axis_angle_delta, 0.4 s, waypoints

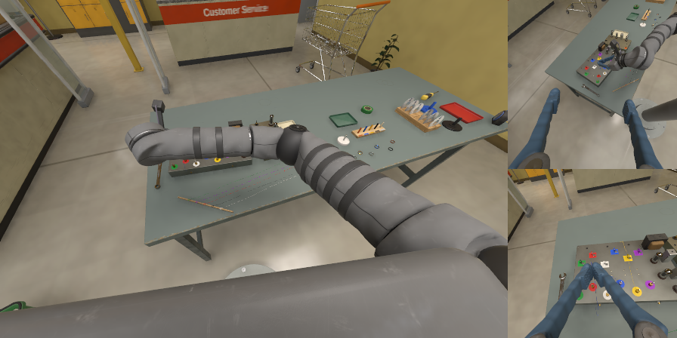R 589 213 193, 79 11 -60, 15 -99 2, 0. L 378 459 481, 53 -43 -73, -79 -57 -24, 124. Camera 93 -9 618, 59 -7 -80, -12 -99 0

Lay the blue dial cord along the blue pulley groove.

right position: 9.9 -3.7 2.4; rotation: -0.08 -0.67 -0.74 11.1
left position: 0.0 0.0 0.0
